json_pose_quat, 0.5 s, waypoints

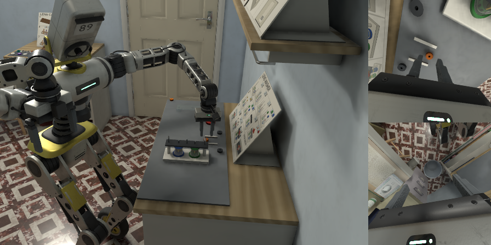R 278 -292 1080, 0 0 -100, 0 100 0, 110. L 451 343 809, 0 0 -100, -83 -56 0, 35. Base. Camera 922 -746 1539, -41 76 -50, 87 49 2
{"right": {"position": [0.278, -0.292, 1.080], "rotation": [0.000, 0.001, 1.000, 0.000], "gripper": 0.110}, "left": {"position": [0.451, 0.343, 0.809], "rotation": [0.000, -0.883, 0.470, 0.001], "gripper": 0.035}, "base": [0.000, 0.000, 0.000]}

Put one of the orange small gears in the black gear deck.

{"left": {"position": [0.451, 0.343, 0.782], "rotation": [0.001, -0.883, 0.469, 0.001]}, "base": [0.000, 0.000, -0.001]}
